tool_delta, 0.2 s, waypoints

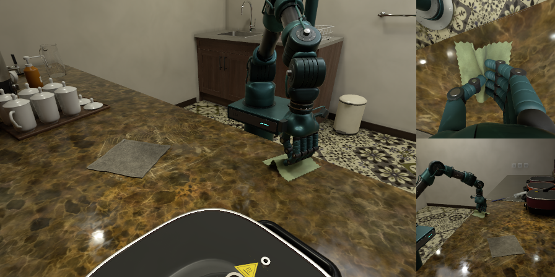R 241 417 637, 0 100 -1, 48 -1 -87, 0, tips 0 -8 143, 35 7 145, 12 6 145, -12 6 145, -35 6 146. Camera 450, -1 48 88, 100 3 0

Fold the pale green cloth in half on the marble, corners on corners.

R500500465t500501500i500499500m500499500r500498500l500500500
